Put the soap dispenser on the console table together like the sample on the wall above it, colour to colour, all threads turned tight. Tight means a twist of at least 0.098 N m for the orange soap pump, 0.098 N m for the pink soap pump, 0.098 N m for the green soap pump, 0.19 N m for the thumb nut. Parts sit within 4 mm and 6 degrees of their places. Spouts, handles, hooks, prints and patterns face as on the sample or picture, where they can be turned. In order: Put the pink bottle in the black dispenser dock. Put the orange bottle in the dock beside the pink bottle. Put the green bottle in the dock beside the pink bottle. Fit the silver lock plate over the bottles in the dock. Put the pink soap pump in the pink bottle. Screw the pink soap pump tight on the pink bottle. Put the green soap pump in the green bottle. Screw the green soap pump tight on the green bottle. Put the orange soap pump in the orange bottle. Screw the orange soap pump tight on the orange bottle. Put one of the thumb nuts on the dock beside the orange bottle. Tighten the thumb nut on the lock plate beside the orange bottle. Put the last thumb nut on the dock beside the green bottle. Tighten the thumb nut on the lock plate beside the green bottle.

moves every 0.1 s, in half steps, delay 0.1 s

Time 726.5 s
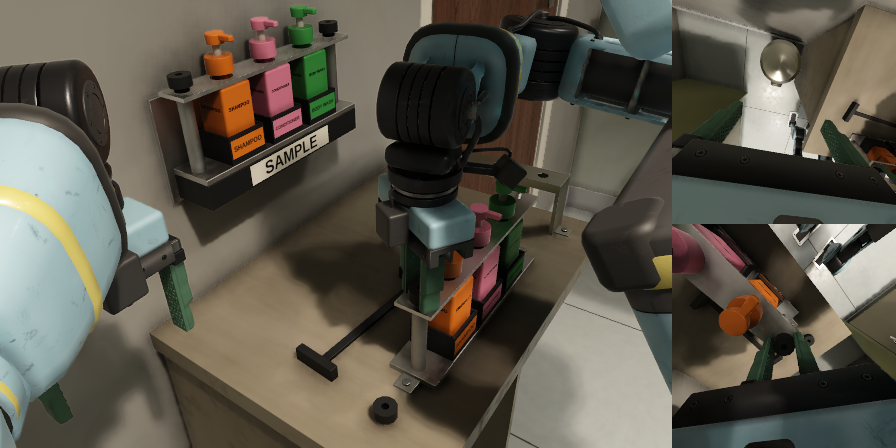C532 R517600366500600499536499407035e559555430 L451586332500600500561500579110e470546259

hold
hold
hold
R500488502
R500476500500504500500
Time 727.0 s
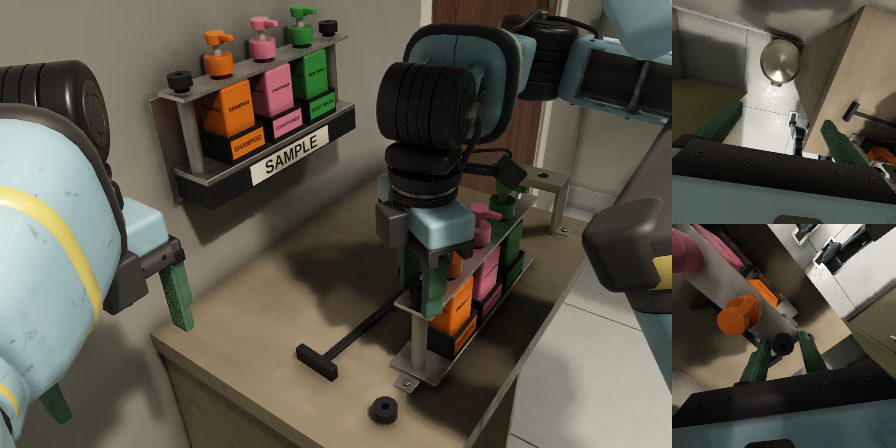C532 R517600366501600499536499407039e559555430 L451586332500600500561500579110e470546259

R497462497500522500500
R497458495500542498500e500466492 Le500500500
R494468491500566498500e500464490
R491482490500584500504
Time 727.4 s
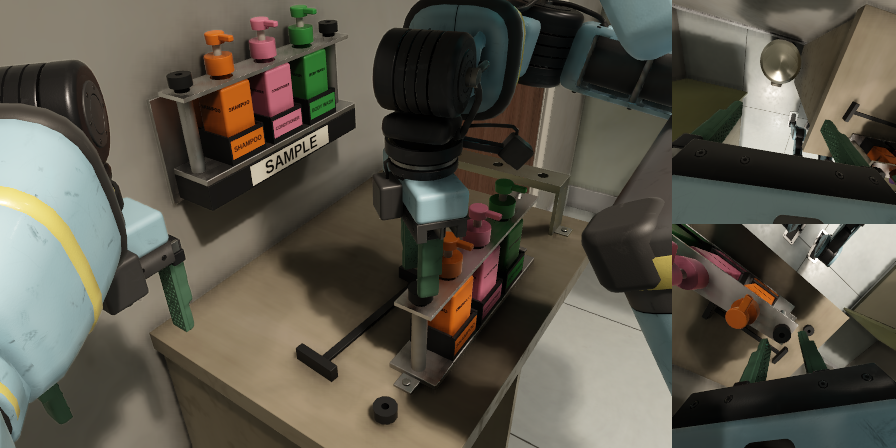C532 R516592365501600499514499401039e559550429 L451586332500600500561500579110e470546259

R491494488500592500500
R493500487500592500500
R493502487500592500500
R491504488500592500500
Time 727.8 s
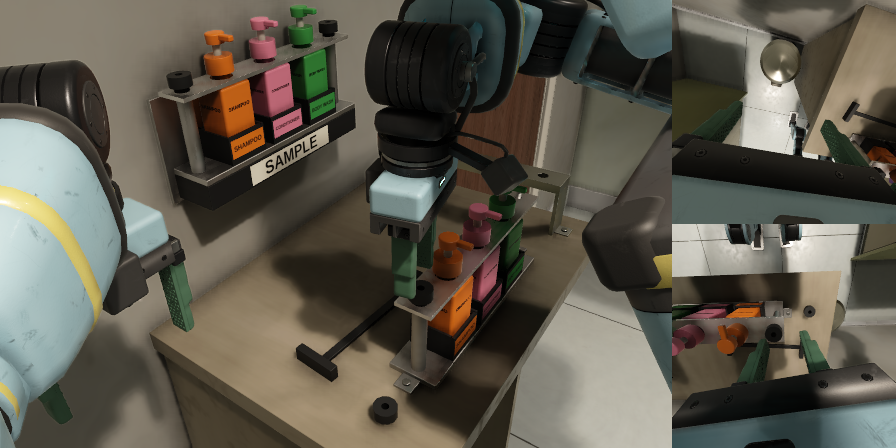C532 R515590363500600499448499415043e558545426 L451586332500600499561500579110e470546259

R491506488500592500500
R493508487500592500500e497484488
R493508487500592500500e497482486
R493508489500592500500e497486488
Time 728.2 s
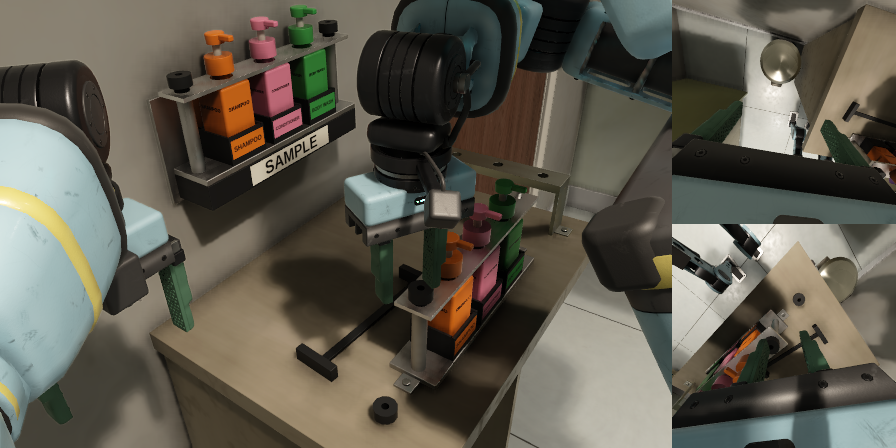C532 R513592360500600499405500469043e557542423 L451586332500600499561500579110e470546259

R491510488498592500500e497484486
R491510488500592500500e497486486
R493510489500592500500e494488483
R493512487500592500500e497488486
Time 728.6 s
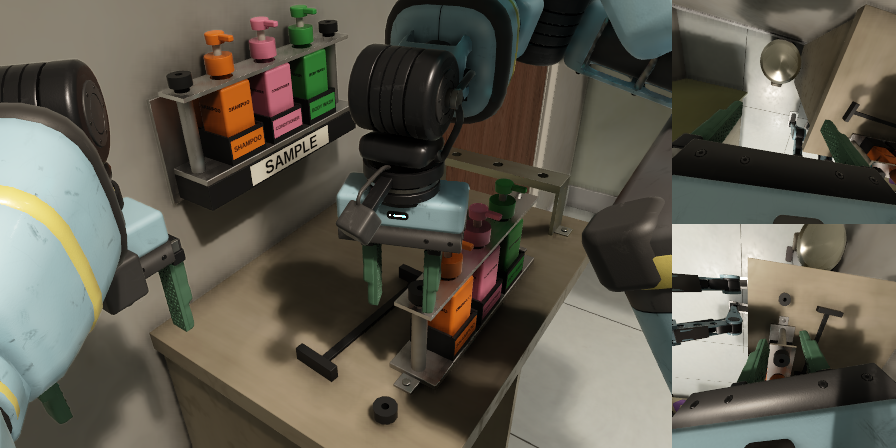C532 R511594357500600499407501537043e556539420 L451586332500600500561500579110e470546259

R491512488500592500500
R491514488500594500500
R493518487500592500500
R493518487500592500500
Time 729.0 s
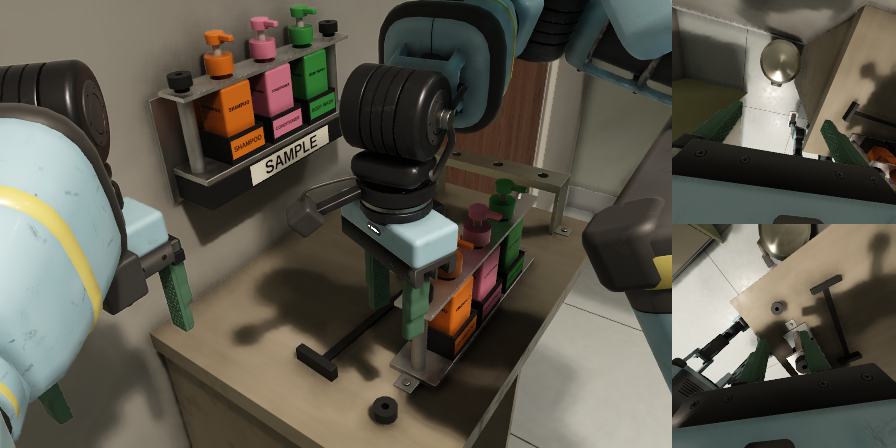C532 R509597355501600499453501588043e555537416 L451586332500600500561500579110e470546259

R491522490500592500500
R491528488500592500500e495490481
R493536487500592500500
R493544489500588500500
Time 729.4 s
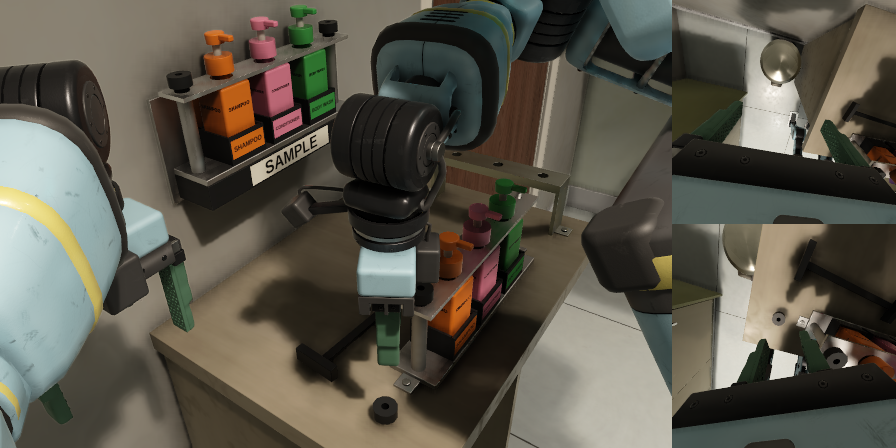C532 R507603352501600499521500598043e554535412 L451586332500600499561500579110e470546259

R494556491500566500500
R495564495500542500500e483546496
R497552497500522500500e486546503
R500534498
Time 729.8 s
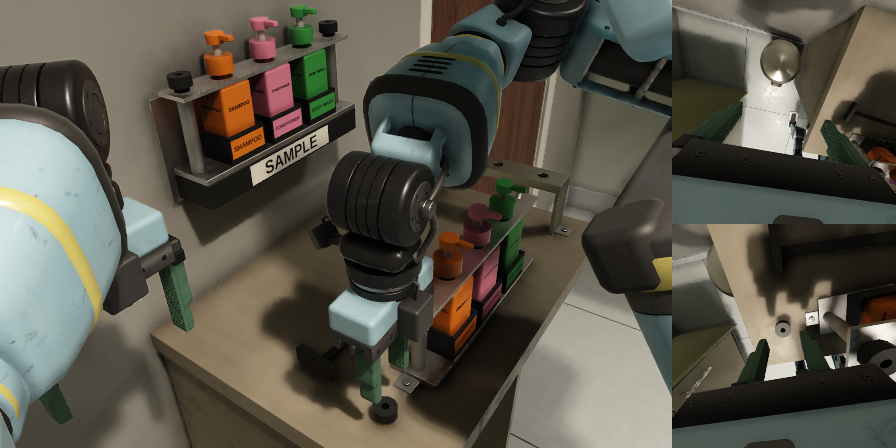C532 R506615350501600499560500580043e551540410 L451586332500600500561500579110e470547259

R500514500
hold
hold
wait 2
R500508500
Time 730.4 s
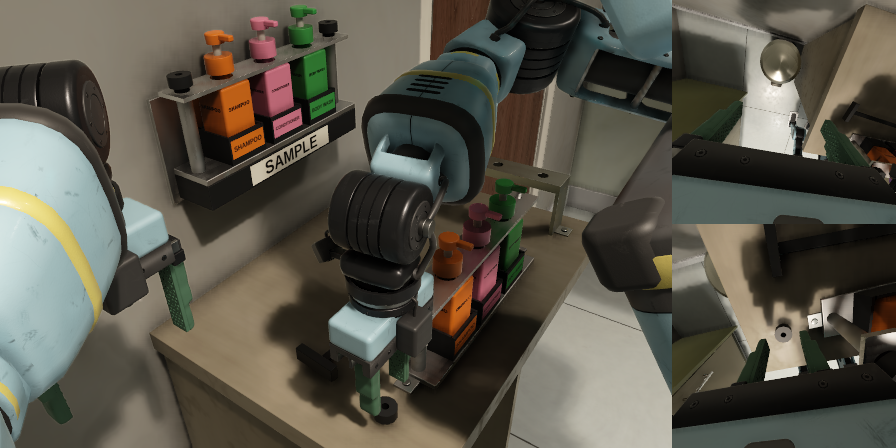C532 R506618350501600499561500579043e550543410 L451586332500600500561500579110e470546259

R500518500500500502500
R500528498
R500534498
R500530500
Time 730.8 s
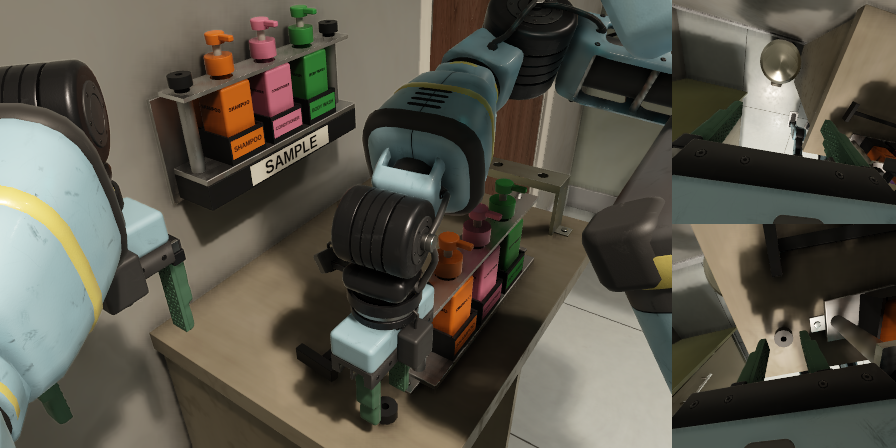C532 R506622350500600500561500579043e549545410 L451586332500600500561500579110e470546259

R500522500
R500512500
hold
R500500500
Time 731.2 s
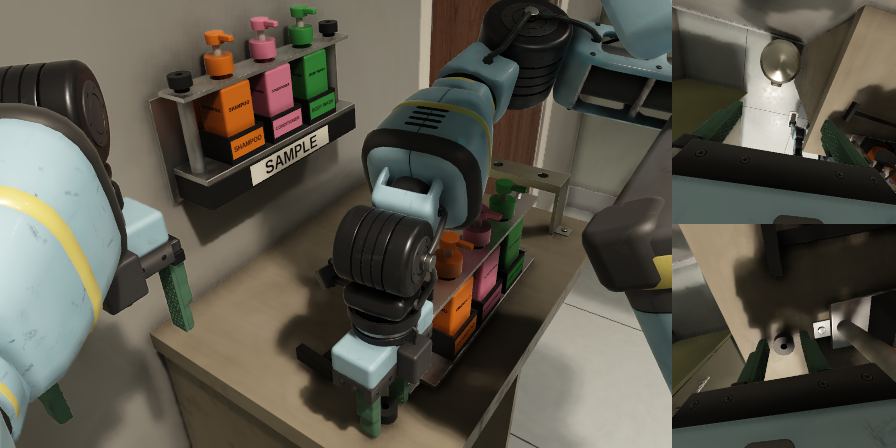C532 R506626350500600500561500579043e549547409 L451586332500600500561500579110e470546259

R500500500498500500479
hold
hold
hold
R500500500500500500492
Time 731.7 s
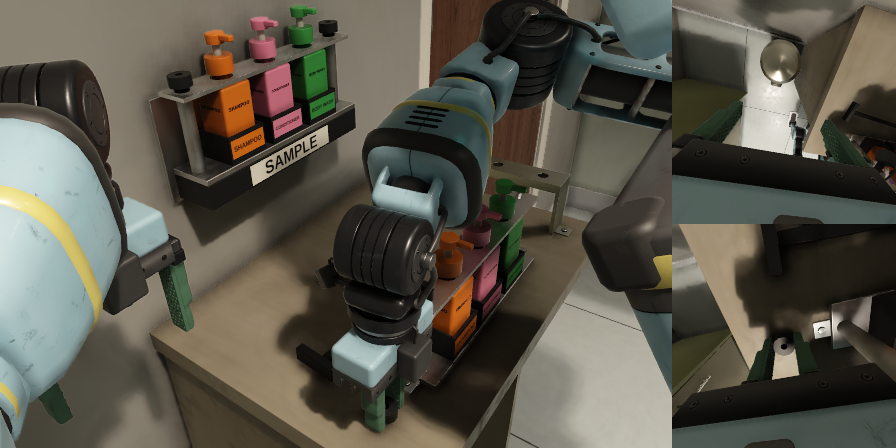C532 R506626350500600499561501579026e549547410 L451586332500600500561500579110e470546259

hold
hold
R500500500500500500504
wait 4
R500488500
R500472500
R500448500
R502428500
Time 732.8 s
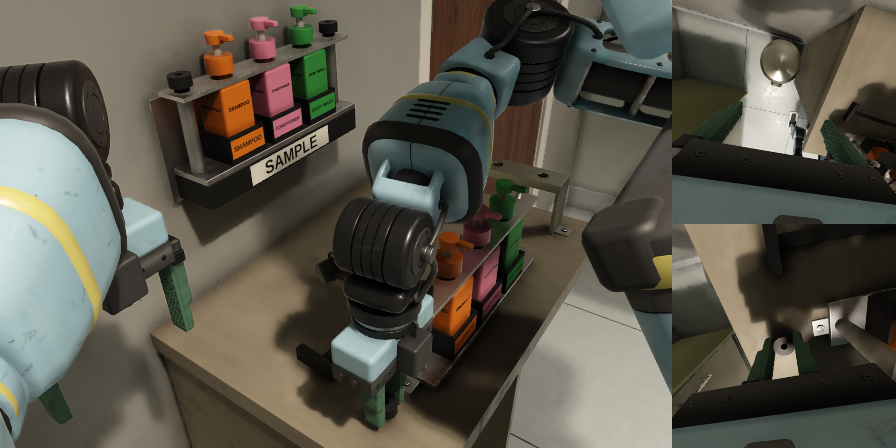C532 R506624350500600499561501579026e549546410 L451586332500600500561500579110e470546259

R500410500
R500400502502498500500
R505398505502494500500
R511402514500486500500
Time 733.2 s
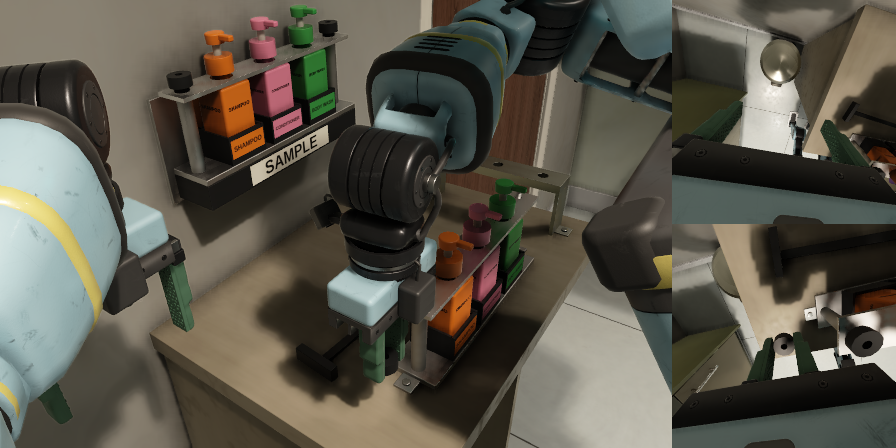C532 R506605350500600499561501579026e552537411 L451586332500600500561500579110e470546259

R525414535500464498500
R542432556500440498500
R552456572500424500500
R558476579500414500500
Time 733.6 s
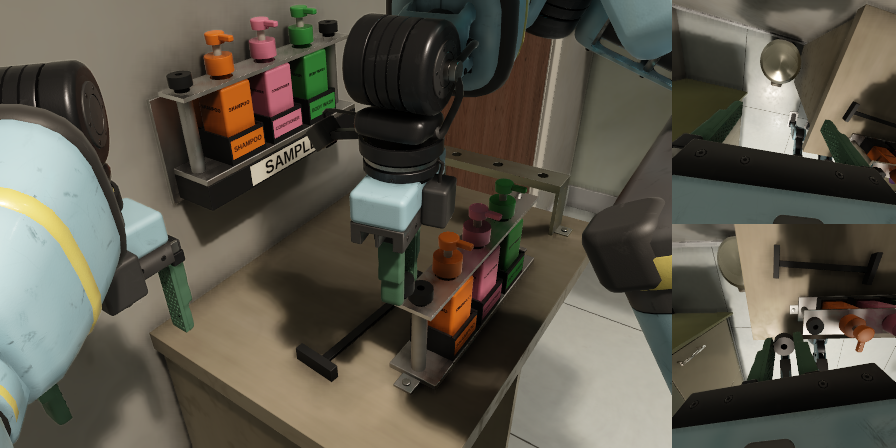C532 R512586357500600499538501593026e559529418 L451586332500600500561500579110e470546259

R561486584500408498500
R563488584501408498500e562518578
R563488584502410500500
R561488584500410500500
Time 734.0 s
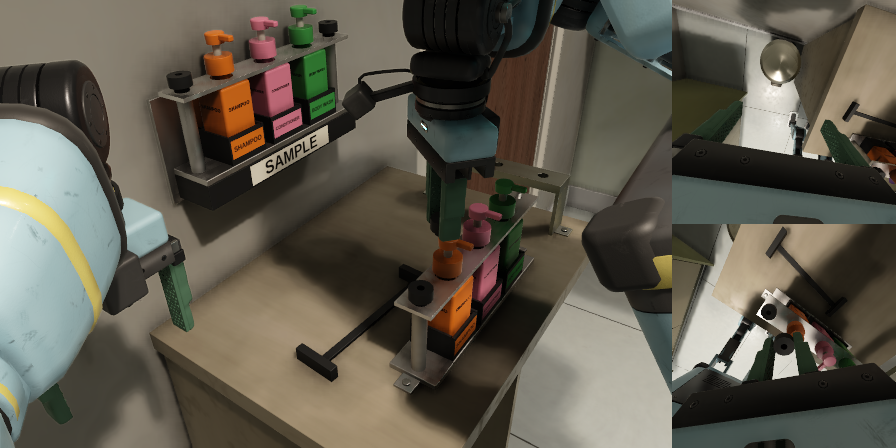C532 R525581375500600499472501596026e572533436 L451586332500600500561500579110e470546259

R561488584500408498500
R561488584501408498500
R561488582501408498500e578530551
R561488584500408498500e583532546
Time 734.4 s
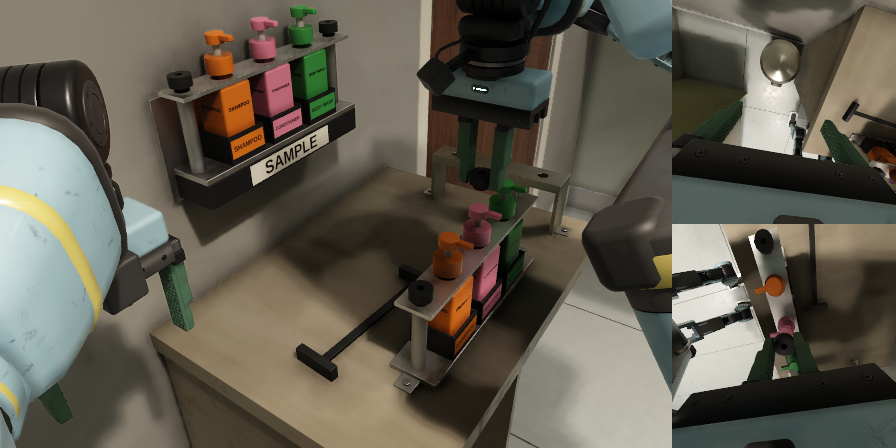C532 R539579393500600499417501556026e588540451 L451586332500600500561500579110e470546259

R561488584500408500500e585532539
R561492582500410500500e585528531
R551514570500422498500e586516523
R540544554500440498500e582508516
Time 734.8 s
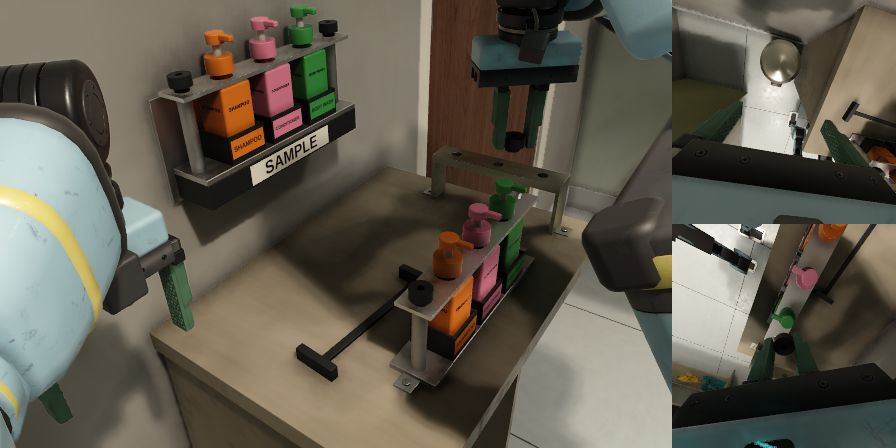C532 R553576412501600499400500490026e607547459 L451586332500600500561500579110e470546259

R522564532502466500500e554516510
R507570511e522528507
R498558500500498500500e507524504
R498536499
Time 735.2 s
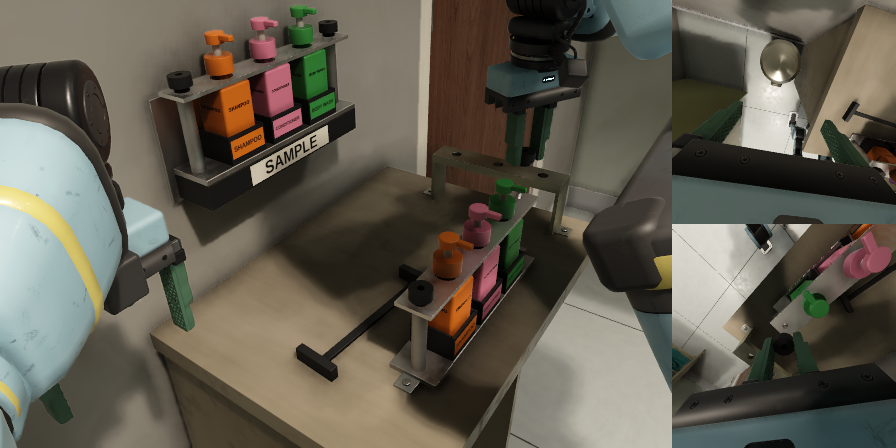C532 R558589419501600500407501463026e619551462 L451586332500600500561500579110e470546259

R500516498
hold
R500500500
hold
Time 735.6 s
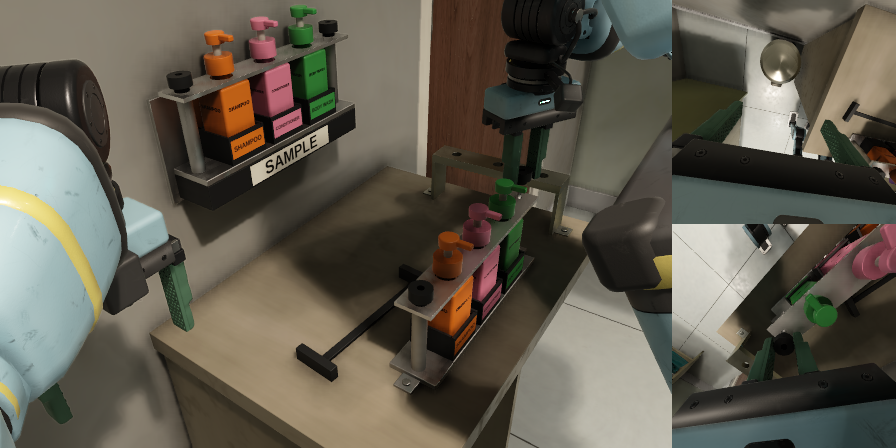C532 R558594419501600499407501462026e619553462 L451586332500600500561500579110e470546259

R500502500
R500508500
R500516500
R500518500500498500500
R500518500
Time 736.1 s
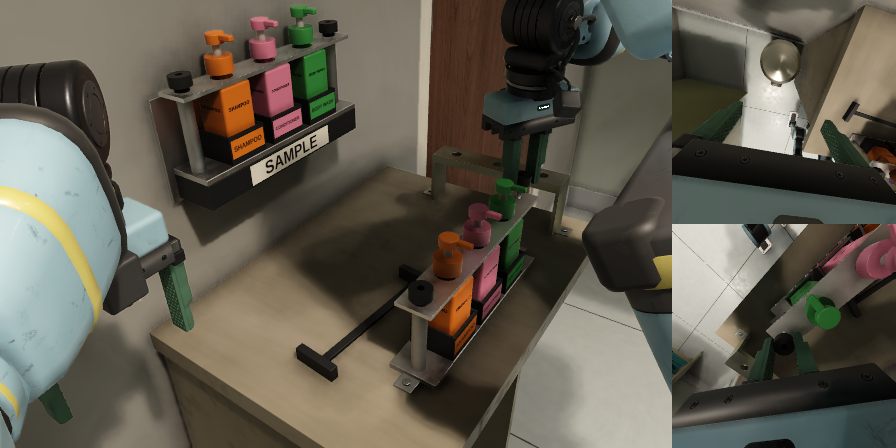C532 R558596419501600499407501462026e619554462 L451586332500600500561500579110e470546259

R500518500
R500514500
R500508502
hold
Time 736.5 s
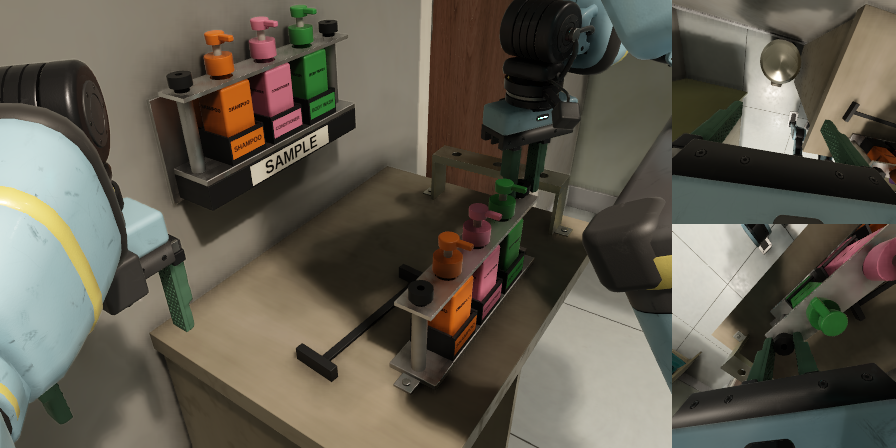C532 R558599419501600499408501462026e620555463 L451586332500600500561500579110e470546259

hold
R499504502500544500500
R499504502502588500500
R500504502502604500500e502490500
R500504502502606500500
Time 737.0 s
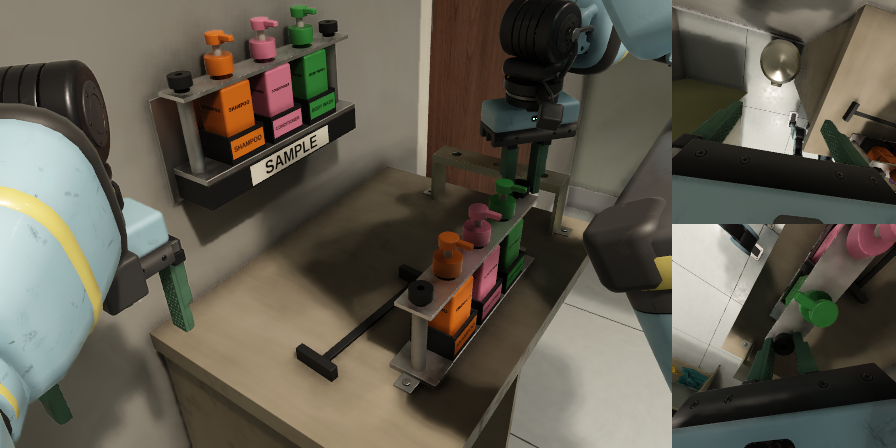C532 R558599419501600499400501492026e620555463 L451586332500600500561500579110e470546259

R500504502502606500500
R500504502502606500500e501490498
R500502502502606500500
R500502502501606498500
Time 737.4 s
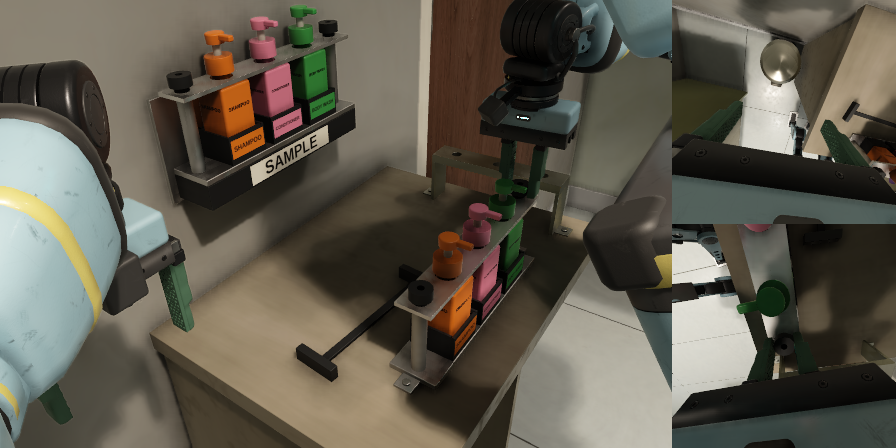C532 R558599419501600499424502565026e620553462 L451586332500600500561500579110e470546259

R502502501501606498500e501486498
R502502501501606498500
R502502501501606498500
R502502501501606498500
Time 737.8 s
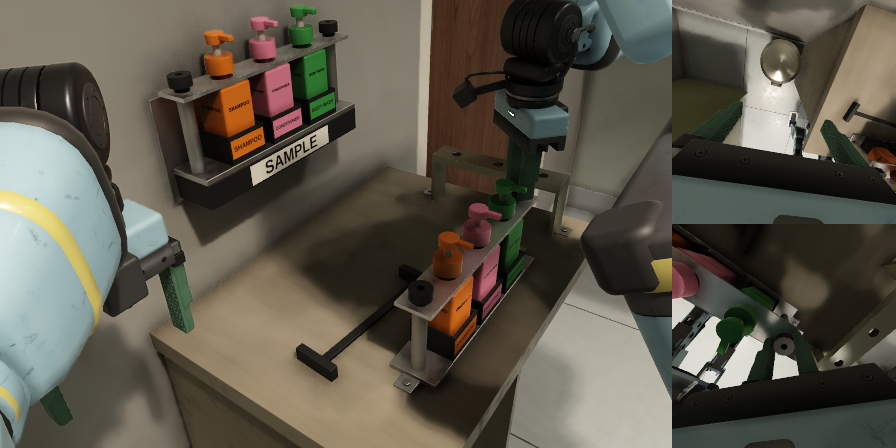C532 R558599419501600499493501600026e621551462 L451586332500600499561500579110e470547259

R502502500501604498500
R502502500501604498500e497484497
R502502500501604498500
R502502500501604498500
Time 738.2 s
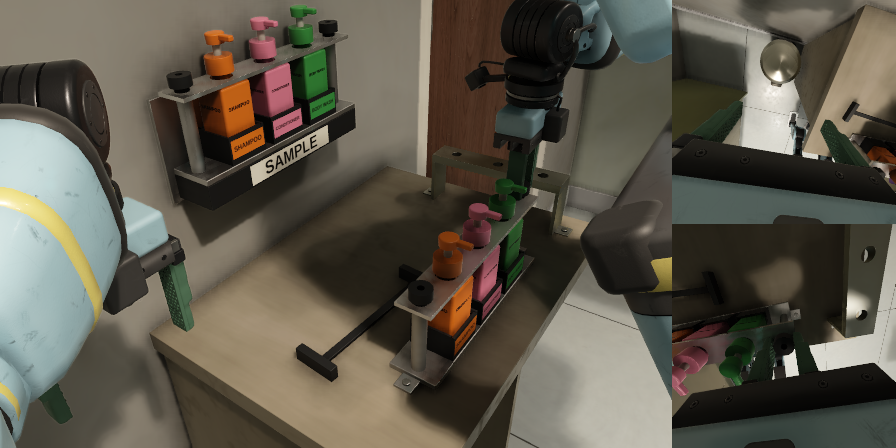C532 R558599419500600499567501575026e622549462 L451586332500600500561500579110e470547259

R502502500501604498500
R502502500501596498500e495490497
R500502500501560498500
R500502500499522496500
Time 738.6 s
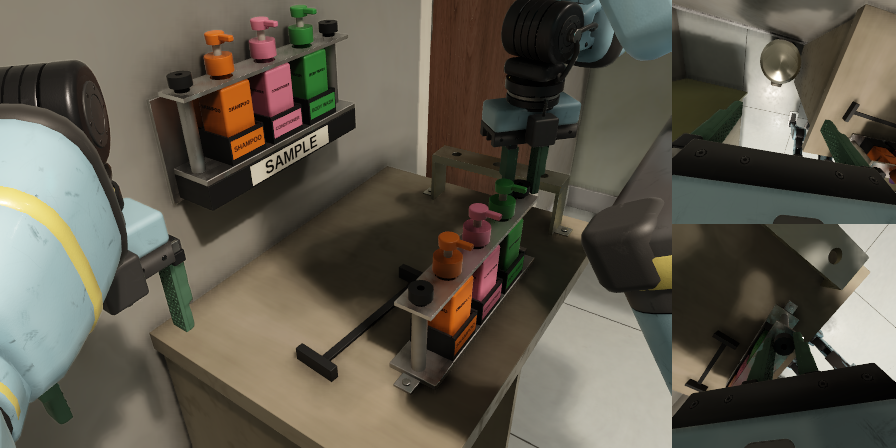C532 R558599419500600499600500508026e622548462 L451586332500600499561500579110e470546259

hold
hold
R500502500500498498510
hold
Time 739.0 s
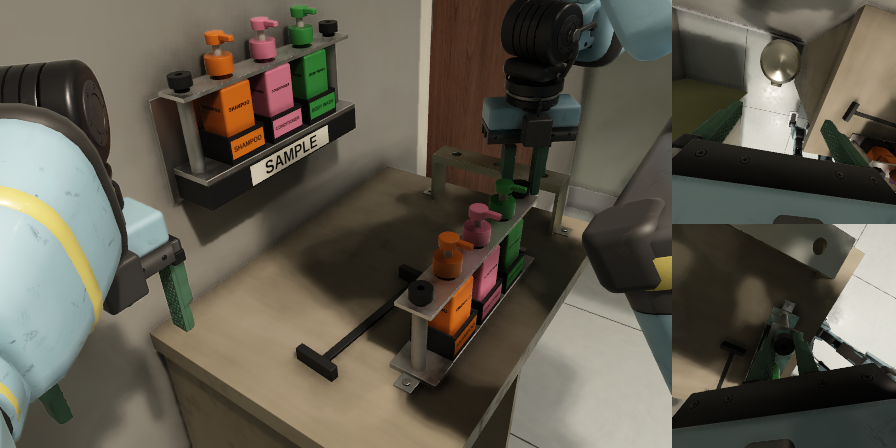C532 R558599419501600499600499498026e622547462 L451586332500600500561500579110e470546259

hold
hold
R500498500500494500500
R500500500500458500500
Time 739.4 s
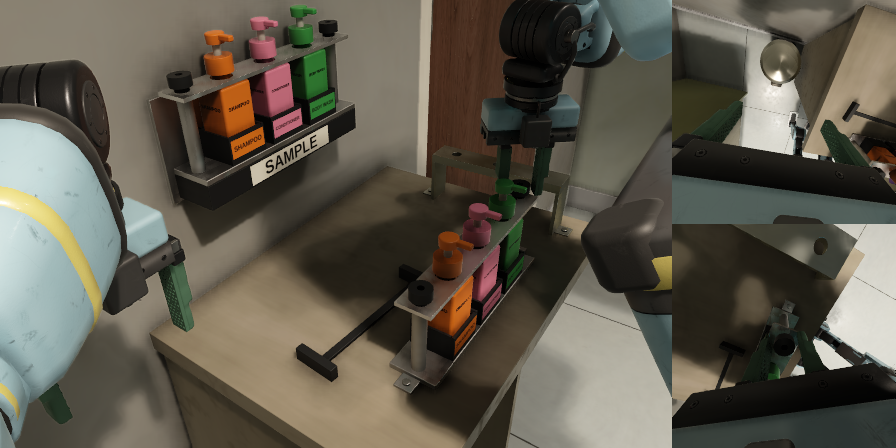C532 R558599419501600499600499498036e622547462 L451586332500600500561500579110e470546259

R500500498500420500500
R500500498500402500500e500502502
R500500500500400500500
R500500500498400500500
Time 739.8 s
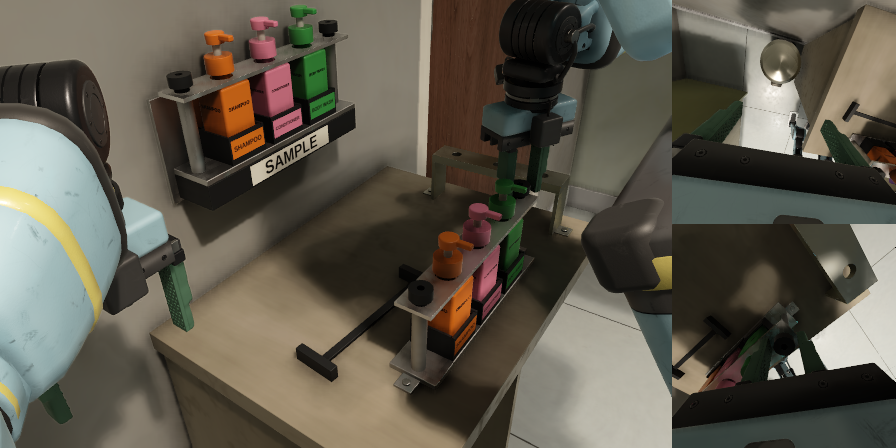C532 R558599419501600499589499547036e621548462 L451586332500600500561500579110e470546259

R500500500498398500500
R500500502500400502500e502508501
R500500500500400502500
R500500500500400500500
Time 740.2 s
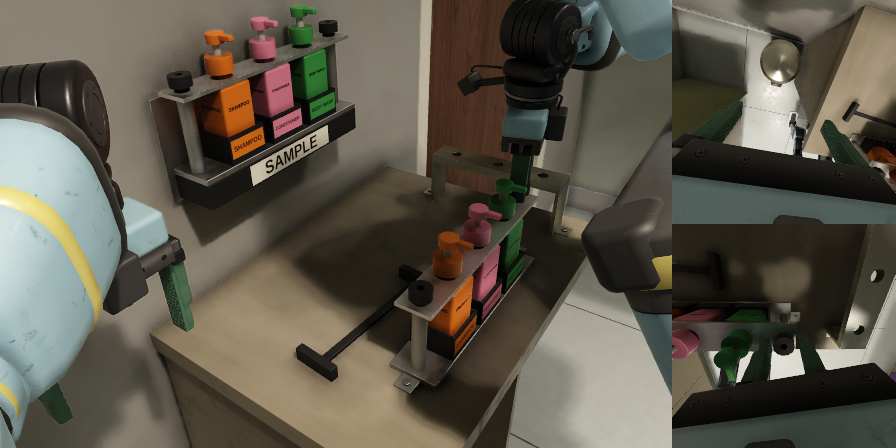C532 R558599419501600499532500595036e621551462 L451586332500600500561500579110e470546259

R500500500500400500500e498506500
R500500500500400500500
R500500500500398500500
R500500500498400500500e500508500
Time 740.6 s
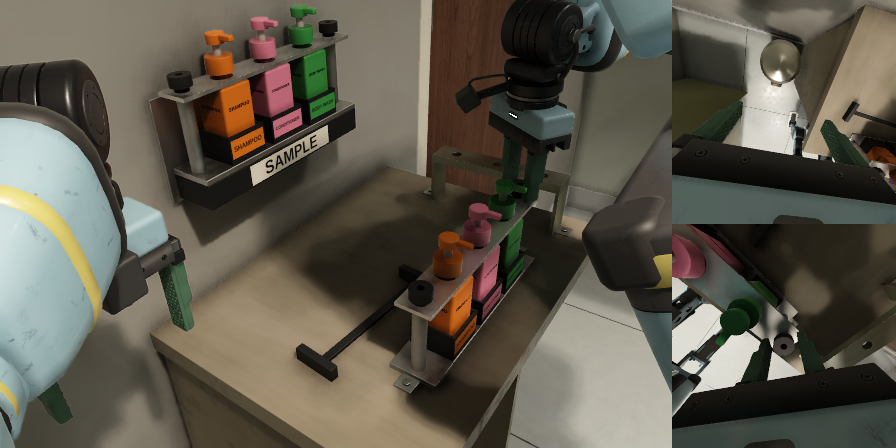C532 R558599419501600499458501591036e621552462 L451586332500600500561500579110e470546259

R500500500498400500500
R500500500500400500500e500504500
R500500500500400500500
R500500500500398500500
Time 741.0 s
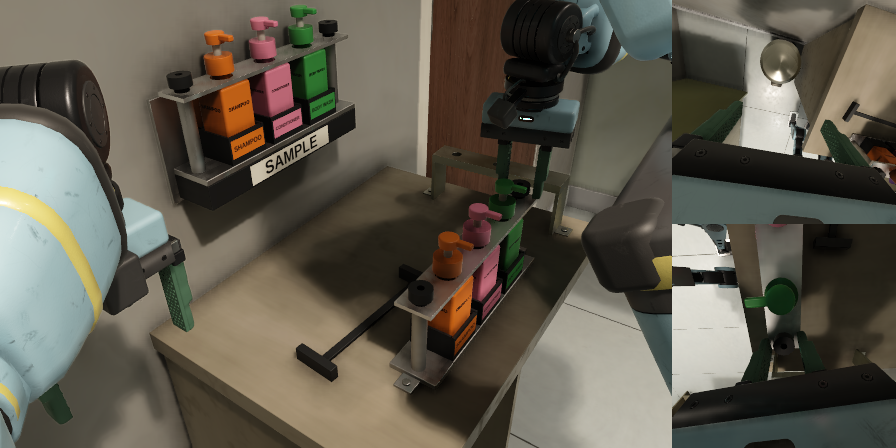C532 R558599419501600499407501537036e620554463 L451586332500600500561500579110e470546259

R500500500500398500500e498504500
R500500500500400500500
R498500500500400500500
R498502500500400500500
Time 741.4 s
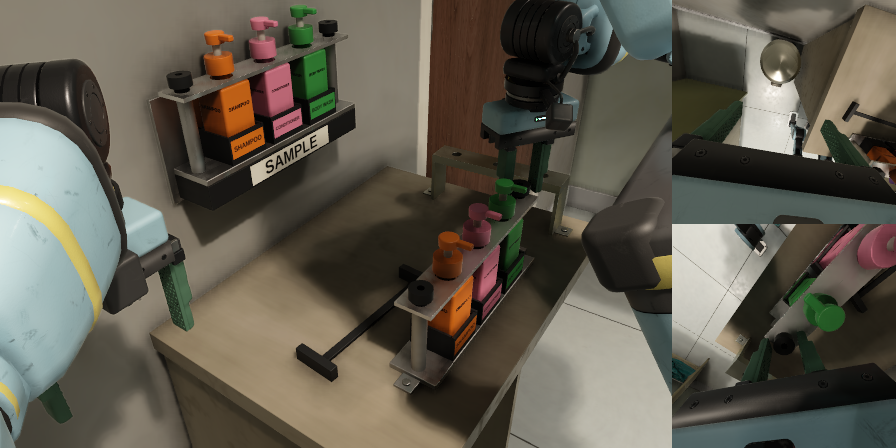C532 R558599419501600499407501462036e620555463 L451586332500600500561500579110e470546259

R500500500498398500500e500504500
R500500500498398500500
R500500500500406500500
R500500500500442500500
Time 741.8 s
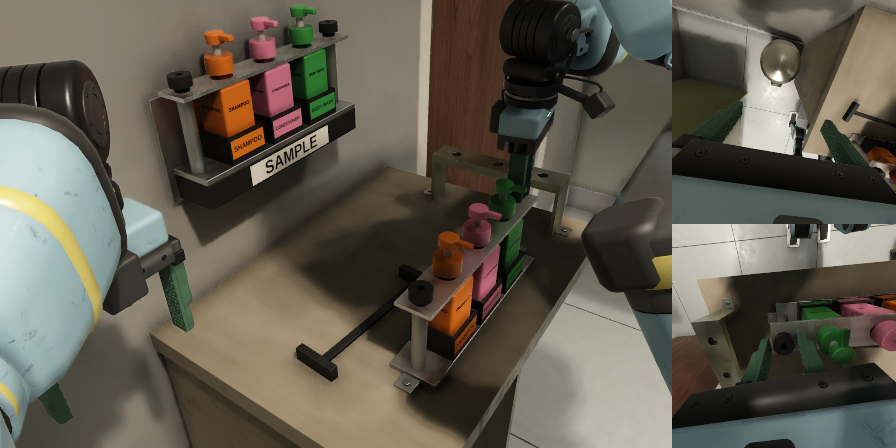C532 R558599419501600498459499409036e620557463 L451586332500600500561500579110e470546259

hold
hold
R500500500500500500485
hold
